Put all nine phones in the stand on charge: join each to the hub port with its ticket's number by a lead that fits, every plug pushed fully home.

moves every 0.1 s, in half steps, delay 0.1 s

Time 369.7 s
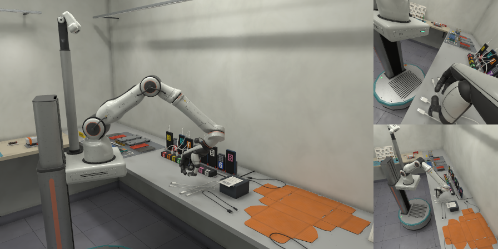C514 R498664632479594474437507578003t524549654i526584657m509562605r486557594l470555585e454540627

hold
hold
hold
R498484500
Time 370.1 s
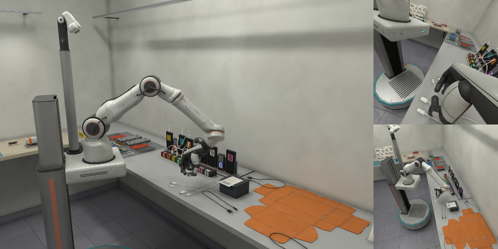C514 R498664632479594474437507578003t524549654i526584657m509562605r486557594l470555585e454540627

R498474500
R498490498
R496518499
R498552498
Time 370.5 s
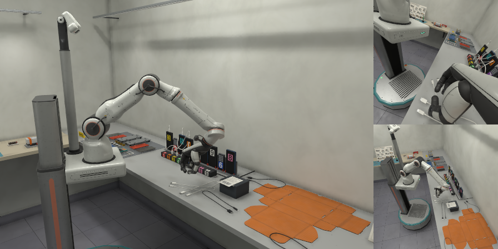C514 R498662632479594474437507577003t524549654i526584657m509562605r486557594l470555585e453538626

R498574498
R498574498
R498558498
R498536500
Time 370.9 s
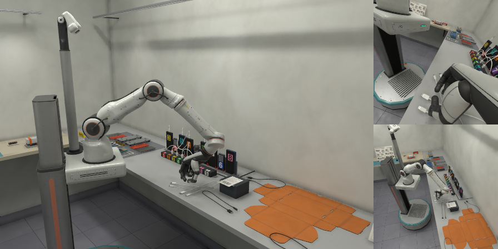C514 R498676632478594474437507578003t524549654i526584657m509562605r486557594l470555585e459546626

R498522500
R498510500
R498504500
hold
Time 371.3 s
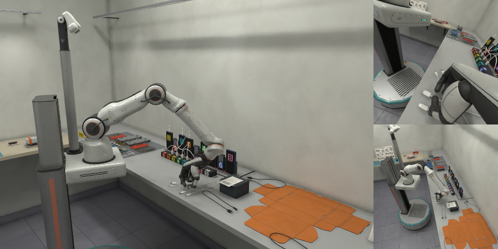C514 R498682632479594474437507578003t524549654i526584657m509562605r486557594l470555585e461550626

hold
R500498498
hold
hold
hold
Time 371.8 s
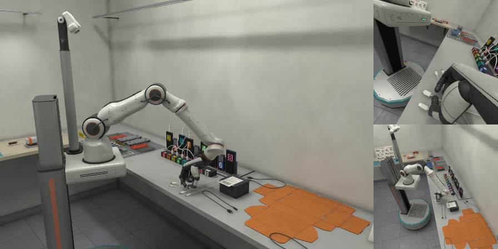C514 R498682632479594474437507578003t524549654i526584657m509562605r486557594l470555585e461550626

R496500501
R496506501
R494508501500502500500
R494508501
R494508501500502500500
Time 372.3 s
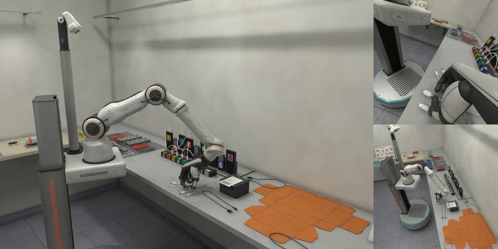C514 R497683632479594474438507578003t524549654i526584657m509562605r486557594l470555585e461550626

R494510501
R494510501500502500500
R494508501
R494508501
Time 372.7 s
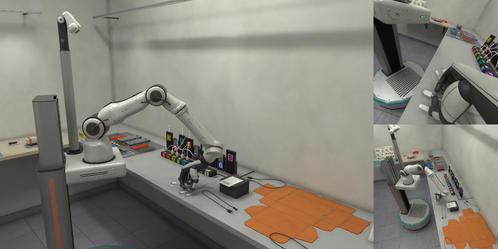C514 R496686632478594474439507579003t524549654i526584657m509562605r486557594l470555585e461551626

R496510501
R498508500
R500508498
R498508498
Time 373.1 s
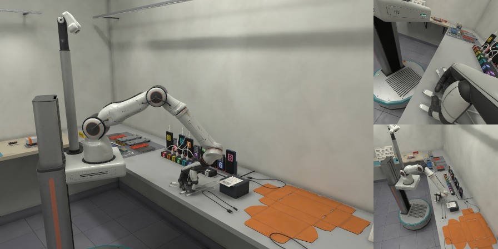C514 R496688632478594475439507579003t524549654i526584657m509562605r486557594l470555585e462553626

R498508500
R498498500
hold
hold
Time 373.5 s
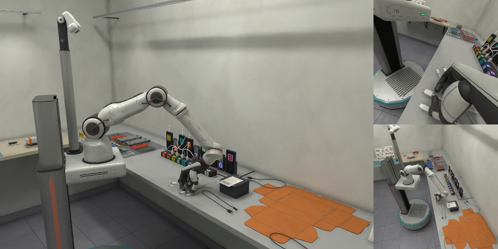C514 R496688632478594475439507579002t524549654i526584656m509562605r486557594l470555585e462553626

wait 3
Rt500504500i500496500
hold
Rt500504500i500495500
Rt500503500i500495500
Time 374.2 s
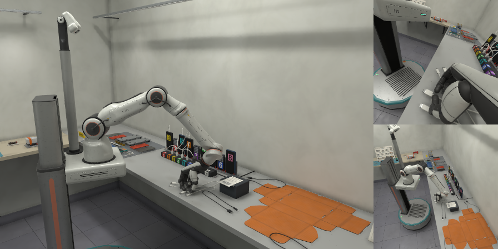C514 R496688632478594475439507579000t524553654i526580656m509562605r486557594l470555585e462553626

Rt500503500i501495500
Rt500504500i501495500
Rt500504500
Rt500500499i500499500
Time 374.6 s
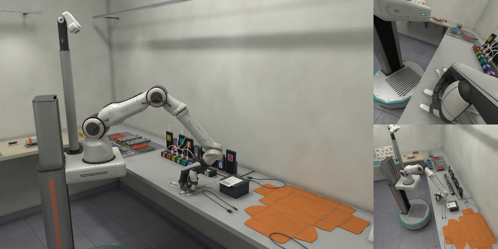C514 R496688632478594475439507579000t524556655i527575657m509562605r486557594l470555585e462553626

Rt500503498i500496498m499500499r500500498l500500499
Rt501506496i501493496m500499495r500500496l501500496
Rt501508496i501492495r500500496l501501496
Rt502509496i502492495m500500495r500500496l501501496
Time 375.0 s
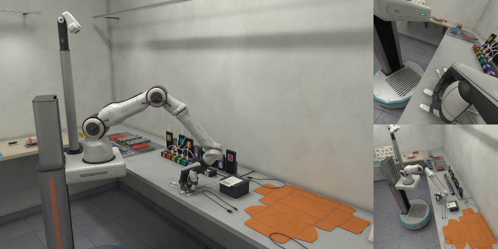C514 R496688632478594475439507579000t524556654i526574657m509562602r486557591l470556582e462553626

Rm500500495r500500496l501501496
R498492500r500500496
R498476500i501491495m500500496r499501496l500501497
R503458504502502498500m500500496r499501496l500501497
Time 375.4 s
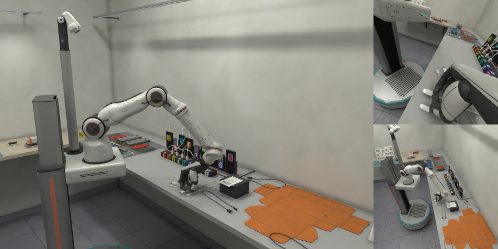C514 R496687632478594475439507579000t524556655i527574657m509562596r486557586l470557577e462553626

R514442510502506498500
R527434520503508495500m500501496r500501497l500501497
R546430535507512491500
R560430547508516489500
